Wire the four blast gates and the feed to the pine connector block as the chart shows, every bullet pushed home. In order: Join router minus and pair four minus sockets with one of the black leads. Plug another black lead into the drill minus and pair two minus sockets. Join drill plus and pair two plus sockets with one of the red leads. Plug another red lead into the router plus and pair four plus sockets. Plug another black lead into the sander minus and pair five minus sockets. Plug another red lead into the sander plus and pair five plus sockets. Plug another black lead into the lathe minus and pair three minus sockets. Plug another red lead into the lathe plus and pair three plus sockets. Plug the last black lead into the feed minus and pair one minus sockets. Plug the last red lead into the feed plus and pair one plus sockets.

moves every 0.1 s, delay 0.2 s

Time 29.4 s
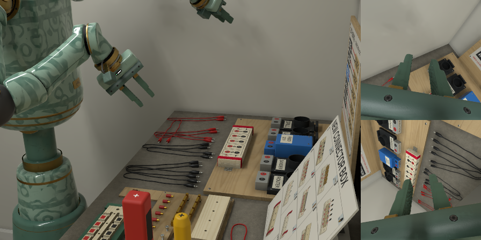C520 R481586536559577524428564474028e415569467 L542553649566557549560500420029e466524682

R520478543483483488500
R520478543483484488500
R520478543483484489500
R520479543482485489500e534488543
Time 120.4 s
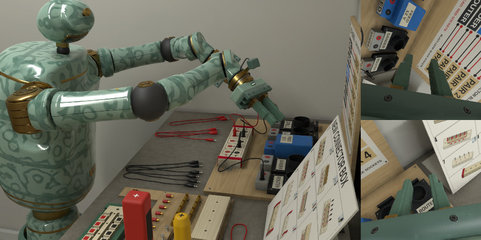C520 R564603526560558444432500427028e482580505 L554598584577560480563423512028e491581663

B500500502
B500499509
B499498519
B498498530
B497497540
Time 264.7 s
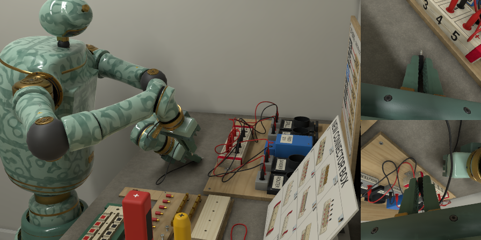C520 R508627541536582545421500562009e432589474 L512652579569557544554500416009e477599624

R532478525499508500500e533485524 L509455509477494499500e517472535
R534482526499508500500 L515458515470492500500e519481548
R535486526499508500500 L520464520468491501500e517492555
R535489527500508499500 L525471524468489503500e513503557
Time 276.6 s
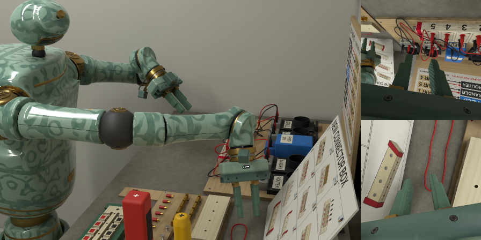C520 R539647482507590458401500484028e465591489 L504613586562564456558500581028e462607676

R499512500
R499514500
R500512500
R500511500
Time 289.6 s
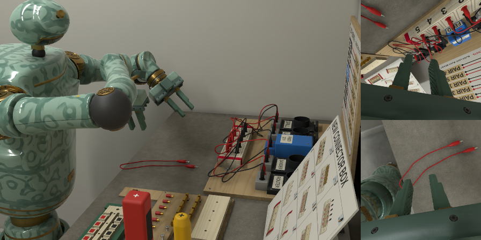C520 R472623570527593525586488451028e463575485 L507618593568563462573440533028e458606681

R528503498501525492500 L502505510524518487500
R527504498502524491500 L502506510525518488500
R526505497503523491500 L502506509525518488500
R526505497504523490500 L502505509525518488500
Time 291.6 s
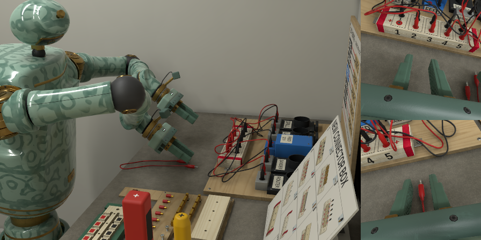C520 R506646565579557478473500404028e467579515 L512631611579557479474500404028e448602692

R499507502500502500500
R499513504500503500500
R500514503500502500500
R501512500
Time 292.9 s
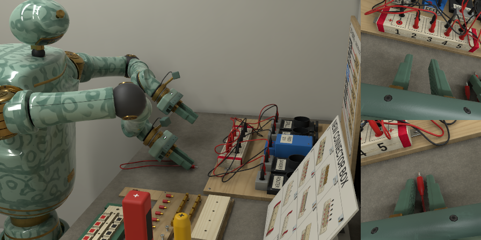C520 R507653566578557475470500405010e467584519 L512631611579557479474500403028e448602692

hold
R500498500
R500486500503501500500
R499473499508503500500
R497470498517507501500
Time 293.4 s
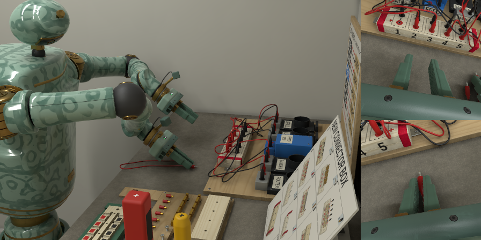C520 R507653566578558475470500405009e467582518 L512631611579557479474500403028e448602692

R496474496525510502500
R494479494528512503500
R493482493528513504500
R491486492528514505500 L499500498
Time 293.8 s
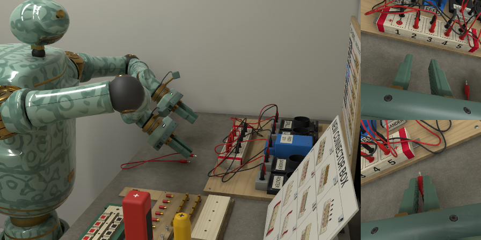C520 R505641565575564484460526412010e467576507 L512631611579557478474500404028e448602692

R490488491528514505500 L498501496500499500500
R490490489527514506500e496508464 L495503488500497501500
R489492488526515508500e494508464 L492505480500496501500
R488494488526516509500 L491507476501495500500
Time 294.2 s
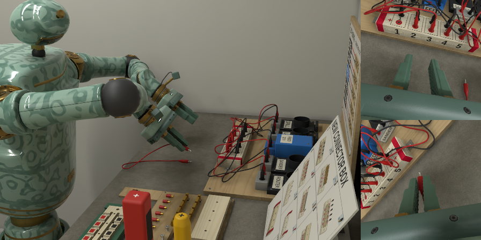C520 R501634561569572500440558444010e465576492 L511631608579558480476500403028e451603690

R488494489525516510500 L491506476501495499500
R487495488524516511500 L491506476500495500500
R487496487524516511500 L491506476500495500500
R487496487524517512500 L491507476500495500500
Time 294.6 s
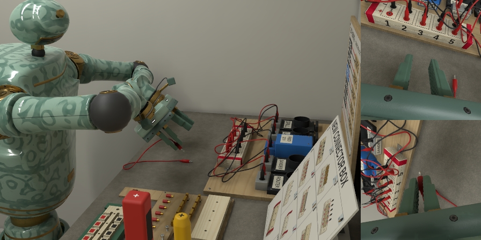C520 R496632557562577511425563479010e460579478 L508634600581557485482500402028e460609678

R487496487523517514500 L491507476500495500500
R487496488521517515500 L491507477500495500500
R487496488521517515500 L491508476501495500500
R486496488520517516500 L492509477501495500500
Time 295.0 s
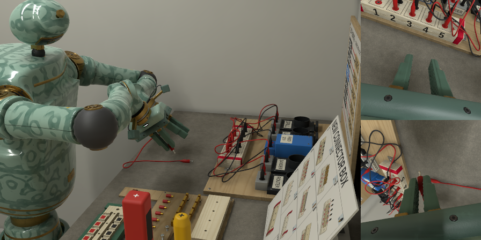C520 R490631552553581525415549521009e453583465 L503637590581558491489500401028e466616664

R487496487519517517500 L492509478500496500500
R487495488518518518500 L493508482499496499500
R489494489517517518500 L494507486500497499500
R493495494510510511500 L496504492
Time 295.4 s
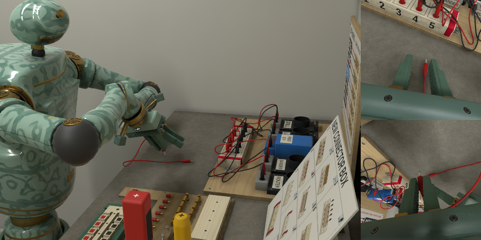C520 R484629546541582539419513557009e445586455 L499642579582558497496500400028e468623650

R497498498504503504500
hold
hold
hold
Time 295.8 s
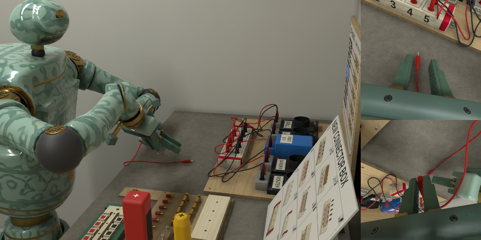C520 R482627544537582544424500565009e441587451 L498643577582557498498500400028e468625647

hold
hold
hold
hold
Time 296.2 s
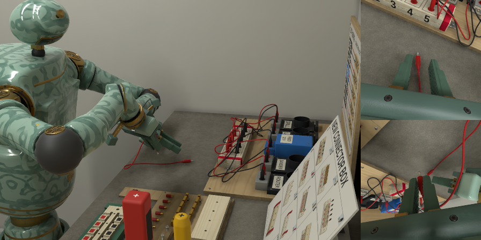C520 R482627544537582544424500565009e441587451 L498643577582557498498500400028e468625647

hold
hold
hold
L505506501500494500492
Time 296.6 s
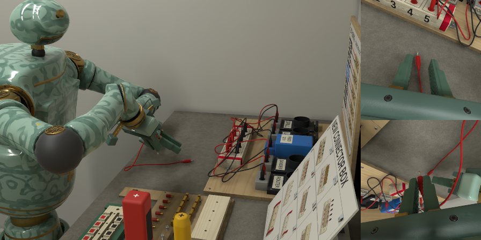C520 R482627544537582544424500565009e441587451 L498643577582557498497500400028e468625648

L510512501500488500500
L512514500500486500500e498513481
L511513500500488500500
L507513501500493500500
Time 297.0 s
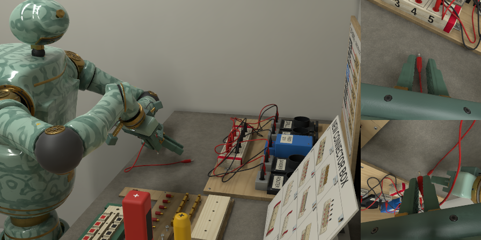C520 R482627544537582544424500565009e441587451 L501646577582557507509500400020e467629642

L503511501
L501509501
L500507500
hold
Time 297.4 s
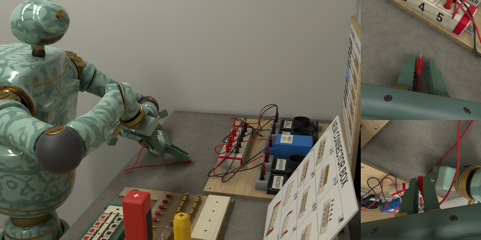C520 R482627544537582544424500565009e441587451 L504652578581557514517500402020e467630641

L499501500500500500500
hold
hold
L499499500
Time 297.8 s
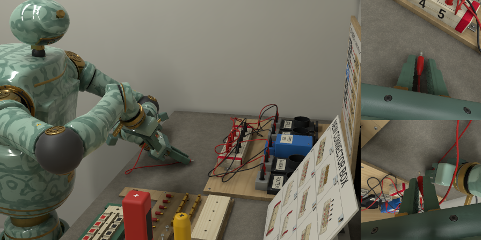C520 R482627544537582544424500565009e441587451 L504653578581557514517500402020e467630641

L499499500500500500480
hold
L500499500
hold
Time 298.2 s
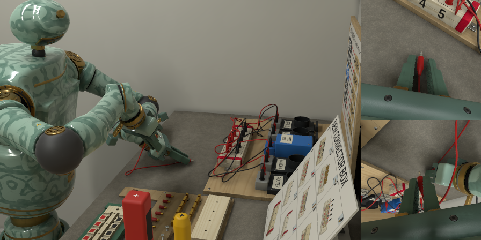C520 R482628544537582544424500565009e441587451 L504653578581557514517500402010e467630641

R503498500499502500500 L500496500
R520491496498510502500 L500483500499500500500
R538483492497519504500 L499468500497499500500
R548482491497524505500 L499456499488497498500
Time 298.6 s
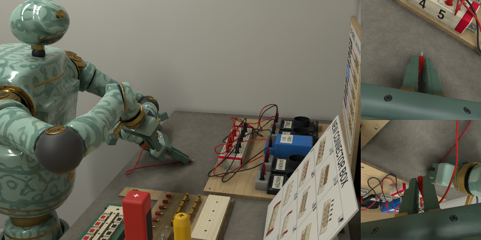C520 R484627544538582542426500567009e443585453 L504652577581557514517500402009e467630641

R551486490497527504500 L499451497479494497500e500503495
R551490489497527502500 L498456495472493497500e502499497
R552492489497528501500 L497463493468492497500e501499499
R553494489498528500500 L496473492467492499500
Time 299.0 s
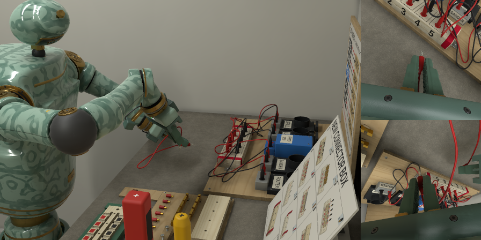C520 R506620538544587522458498591009e450577462 L504631576581559503524473407009e467631639

R553496489498528498500 L495481490467492501500
R552498489498528497500 L494489489467492503500
R552498489498528496500 L494494489467493504500
R553499490499527494500 L494497490467493505500
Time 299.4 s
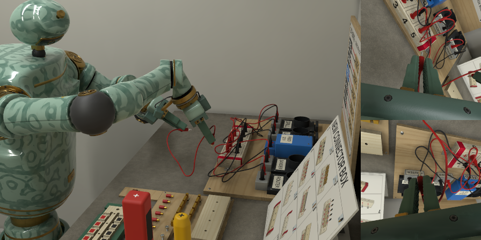C520 R526619533548588503492501600009e458573475 L502623573580558487534437430009e465633639

R551499490499526493500 L494499490468493507500
R545500491499523493500 L494501489468493509500
R534500493499518493500 L494501490470494509500
R519499496499510495500 L496500494481497505500
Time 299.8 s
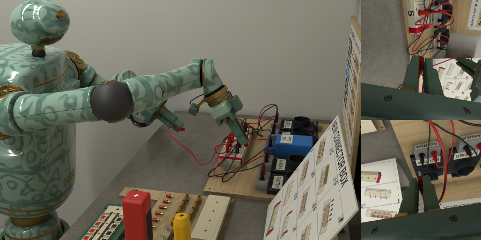C520 R548619528550585482532501595009e465575494 L500623568576556468548417470009e460639642

hold
R501500499
hold
hold
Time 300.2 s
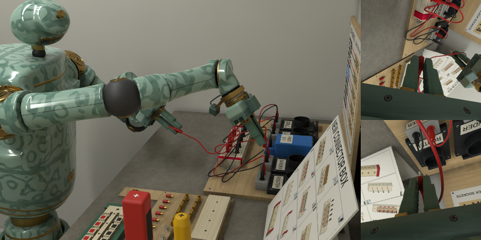C520 R555619526552582475543501590009e466576500 L498623566574553458555417491009e458642643

hold
hold
R499499500
hold
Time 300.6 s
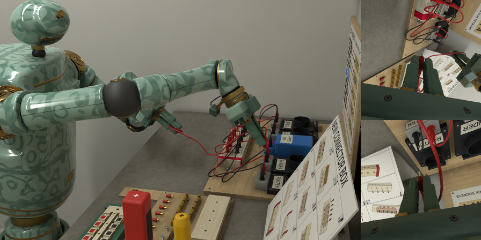C520 R555619526552582475543501590009e466576500 L499623566574553458555417491009e458641643

B502499508
B506499523
B510498540
B513498553
B515498562
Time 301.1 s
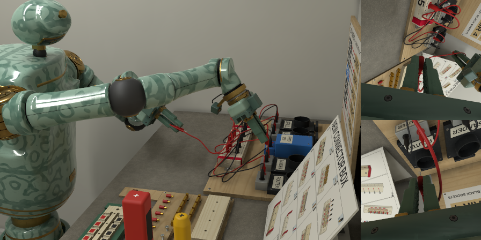C520 R560619537553582478537500593009e473576505 L501623574576553463555417494009e455641648

B516497567
B516497565
B514498558
B511498547
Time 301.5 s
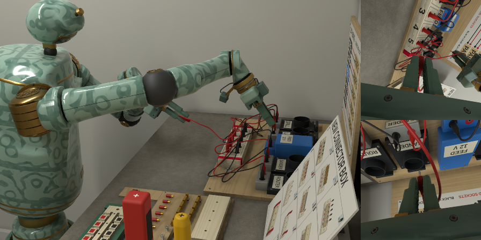C520 R570619576557582490517501599009e490576524 L505623599582553480555417506009e446641661

B508499531
R498499498501500500500 B504499514
hold
R499499499
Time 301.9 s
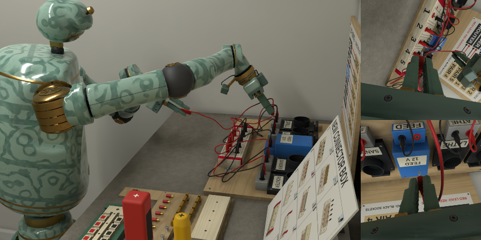C520 R572619591557582494509501600009e498576535 L505623609584553486555417510009e440641667

hold
hold
hold
hold
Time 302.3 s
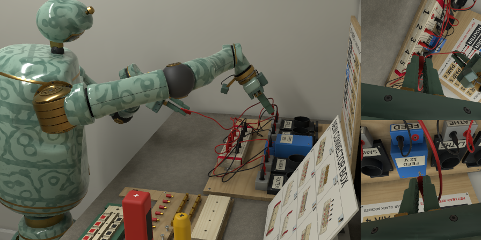C520 R572619590557582495509500600009e498576535 L505623609584553486555417510009e440641667

hold
hold
hold
hold
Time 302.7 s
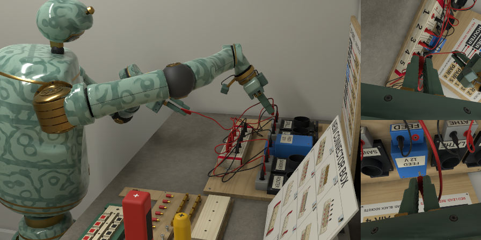C520 R572619590557582495509500600009e498576535 L505623609584553486555417510009e440641667

R499507499 L518498505491498507500
R499515499 L536497510481496514500
R500519499 L544496512478495517500
R500517500 L545494512479494517500
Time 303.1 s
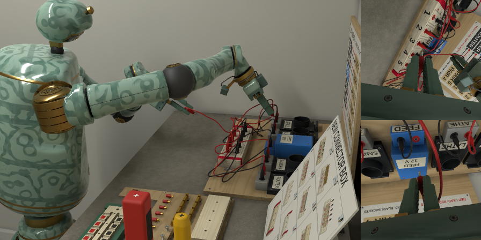C520 R572622590557582494509500600009e498578534 L513623610578560482563425522009e443639666

R499514500 L544493512480493518500
R499513500 L543494512481493519500
R499512499 L543496512481491520500
R499511499 L541500511481490522500e526468482
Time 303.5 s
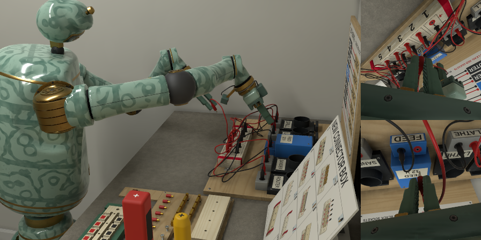C520 R572629590557582494509500600009e499581534 L534621615559574468578459548009e454629662

R500509499 L532508509483489523500
R500508500 L522517506485490521500
R499508500 L511523504491493513500
R499508500 L504527501
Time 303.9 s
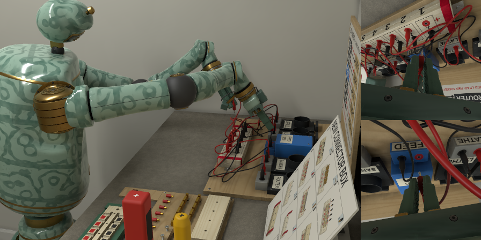C520 R572633590557582494509500600009e499583534 L546625618540581458578495563009e463616655

R499507500 L500526500
R499506500 L499521500
L499511500
hold
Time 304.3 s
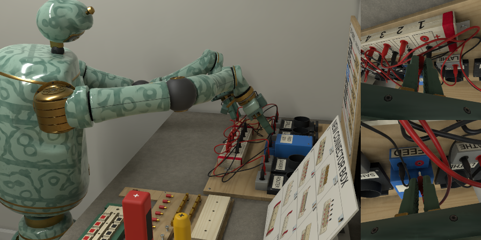C520 R572637590557582494509500600009e499585534 L547636618537582457576500565009e462620654

hold
hold
L500500500
R500502500 L500502500
R500505501 L499505501
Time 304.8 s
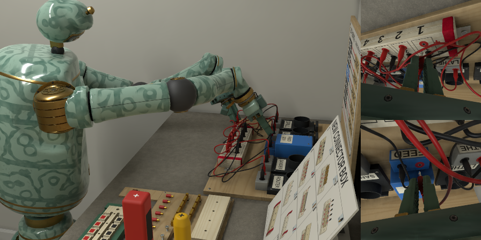C520 R572637590557582494509500600009e499585534 L547637618537582457576500565009e461620654

R500506501 L498507501
R499505501 L499506501
R499505500 L499505500
R499505500 L499505500
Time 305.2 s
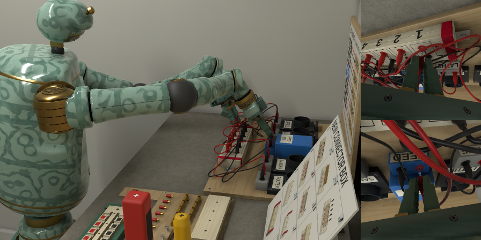C520 R572639590557582494510500600009e499587535 L547639619538582457576500565009e461622654

R499505500 L500505500
R500504500 L500504500
R500504499 L500504500
hold
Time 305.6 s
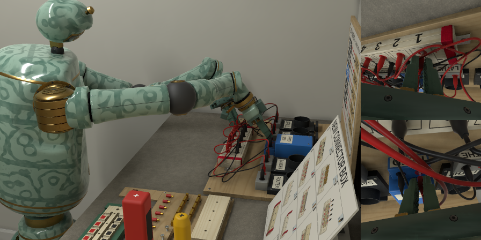C520 R572641590557582495509500600009e499588535 L547641619538582456576500565009e460623654

hold
hold
R500508499 L500507500501500501500
R500512499500500502500 L500512500502500502500
R501513499499500503500 L501514500
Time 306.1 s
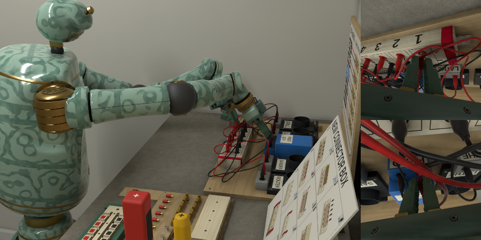C520 R572642590558581495509500600009e499588535 L547641619538582456576499565009e460623654

R501515499499500504500 L501515500502500503500
R501514499 L501514500
hold
R500504499500500501500 L500504500501500501500
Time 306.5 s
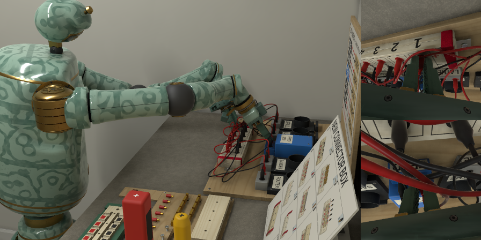C520 R572643590557582495509500600009e499590536 L547643618538582457576499565009e460623653

R500498499500500500500 L500498500500500500500
R500496499 L500497500
hold
L500496500500500499500
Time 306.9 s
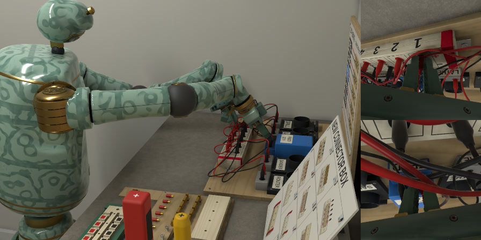C520 R572643590556582495509500600009e499589535 L547643618537582457576500565009e460623654

hold
R500496499499501498510 L500497500500500499510
R500497499499500498507e499495501 L500497500500500499507
R499501500 L500500500
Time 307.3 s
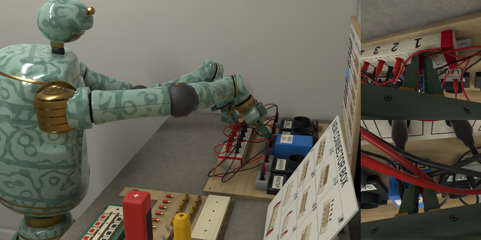C520 R572643590557582494510500600019e499589535 L547643618537582457576500565020e460623654

R499502500500500500500
R498499500 L499499500
R492485500 L495489503
R487471500500500500512 L492478507500500500512
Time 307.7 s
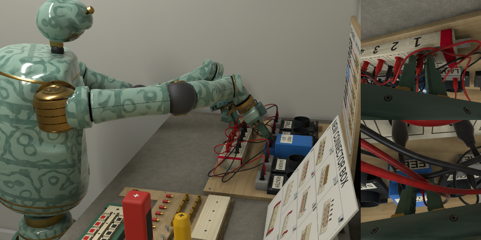C520 R572643590557582494509501600016e499588535 L547642619537582457576500565016e460623654

R486460500 L491469508
R488454500 L493466507
R488450501 L495463505
R486449500 L497459503
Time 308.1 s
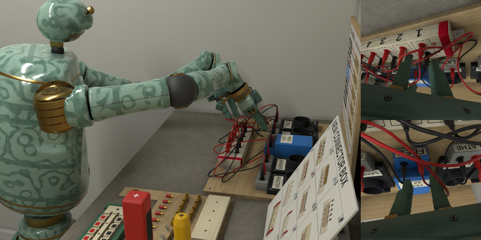C520 R566625591558582494509501600028e499579531 L544629622538582457576499565028e461619658

R480450499e495469494 L498457502
R474452498e493466492 L498456501
R466457497 L498456501
R459465497 L498456501
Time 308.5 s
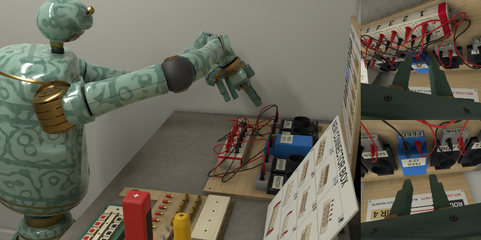C520 R559607591558582495509500600028e497567529 L543613623537582457576500565028e464608659

R453476496 L498456501e507469496
R449485496 L498456501
R447493495500501501500 L499457500
R447499496 L500458499
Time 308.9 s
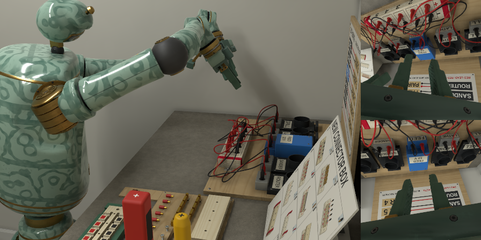C520 R540596591558581495509500600028e493555523 L543594623537582456576500565028e467594658

R451503496 L502465497
R459504496 L503475495
R475503497 L503487496
hold
